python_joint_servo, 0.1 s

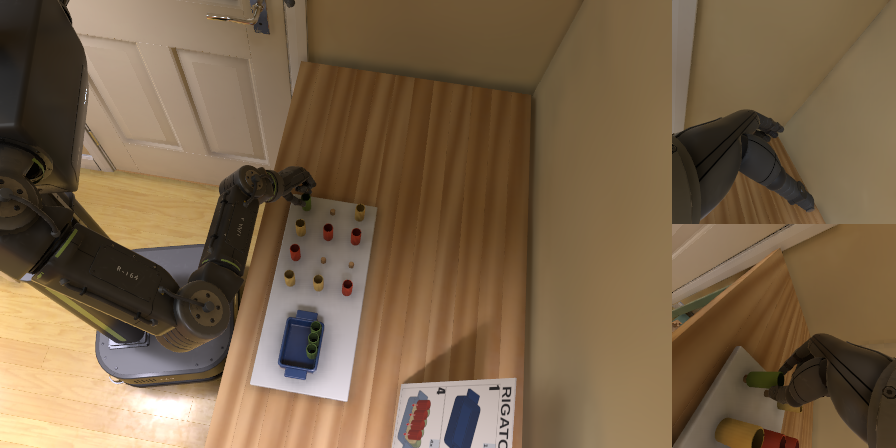R joints 49 26 -93 99 3 -52 29, 482 6 72, 46 -22 -86, 48 88 3, 9, tips 13 24 105, 12 56 106, 5 36 63, -8 33 56, -18 33 50. L joints 138 50 -120 139 -133 75 6, 506 137 530, 74 -57 -34, -54 -82 19, 81, tips 13 10 103, 18 -89 104, 3 -89 105, -11 -90 102, -24 -88 86. Torso joints 925. Camera 476 -567 1165, 6 42 -91, 100 -9 2
right.servo_j([0.852, 0.447, -1.620, 1.722, 0.049, -0.912, 0.504])
right.gripper.move(0.009)
right.move_thumb(0.013, 0.024, 0.105)
right.move_index(0.012, 0.056, 0.106)
right.move_middle(0.005, 0.036, 0.063)
right.move_ring(-0.008, 0.033, 0.056)
right.move_little(-0.018, 0.033, 0.050)
left.servo_j([2.417, 0.878, -2.090, 2.419, -2.316, 1.302, 0.099])
left.gripper.move(0.081)
left.move_thumb(0.013, 0.010, 0.103)
left.move_index(0.018, -0.089, 0.104)
left.move_middle(0.003, -0.089, 0.105)
left.move_ring(-0.011, -0.090, 0.102)
left.move_little(-0.024, -0.088, 0.086)
torso.move(0.925)

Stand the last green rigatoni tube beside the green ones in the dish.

right.servo_j([0.906, 0.518, -1.599, 1.871, 0.106, -1.034, 0.520])
right.gripper.move(0.000)
right.move_thumb(0.014, 0.034, 0.102)
right.move_index(0.014, 0.046, 0.103)
right.move_middle(0.005, 0.036, 0.060)
right.move_ring(-0.008, 0.033, 0.053)
right.move_little(-0.018, 0.033, 0.048)
left.servo_j([2.419, 0.877, -2.088, 2.418, -2.311, 1.302, 0.097])
torso.move(0.924)
